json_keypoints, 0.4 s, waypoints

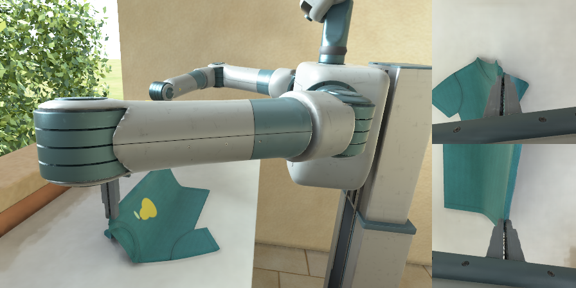R 575 -200 920, 0 0 -100, 100 0 0, 3. L 577 189 920, 1 0 -100, 100 0 1, 4. Base. Camera 215 797 1339, 15 -94 -32, -99 -17 3
{"right": {"points": [575.3, -200.9, 1040.1, 563.4, -200.3, 920.1, 586.8, -200.4, 920.1]}, "left": {"points": [576.2, 189.1, 1040.4, 588.7, 189.0, 920.5, 565.1, 189.0, 920.4]}, "base": [0.0, 0.0, 0.000]}

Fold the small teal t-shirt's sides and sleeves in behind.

{"right": {"points": [542.5, -200.2, 1070.1, 530.4, -200.3, 950.1, 554.0, -200.3, 950.1]}, "left": {"points": [544.5, 188.6, 1071.3, 556.0, 188.8, 951.3, 532.3, 188.8, 951.4]}, "base": [-0.1, 0.5, 0.000]}
